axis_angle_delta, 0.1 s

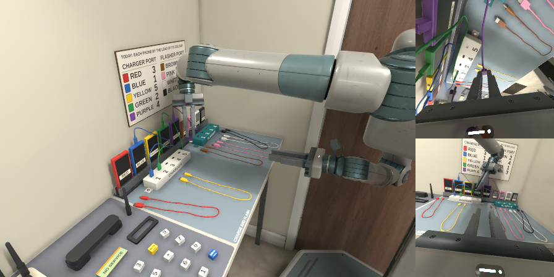R 371 133 113, 96 28 -10, 28 -96 1, 26. L 678 276 144, -37 27 -89, -56 -83 -2, 15. Base. Camera 7 814 569, 64 -61 -46, -69 -72 -1

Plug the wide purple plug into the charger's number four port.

right position: 0.0 0.0 0.0; rotation: -0.35 0.70 -0.62 0.1
left position: 0.6 1.7 0.4; rotation: -0.41 -0.70 0.58 22.9; gripper: 0.0
base: 0.0 0.0 0.0
